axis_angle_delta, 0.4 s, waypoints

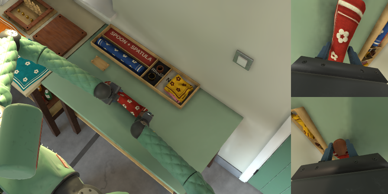R 656 -51 38, 61 27 -74, -77 0 -64, 40. L 657 159 33, 46 0 -89, 89 2 46, 55. Base. Camera 16 -562 1809, 36 30 -88, 64 -77 0

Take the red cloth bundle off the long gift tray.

right position: -0.1 0.0 0.1; rotation: 0.07 -1.00 -0.01 5.3; gripper: 0.0
left position: -0.2 0.1 0.8; rotation: -0.18 0.98 0.12 1.8; gripper: 6.2
base: 0.0 0.0 0.0
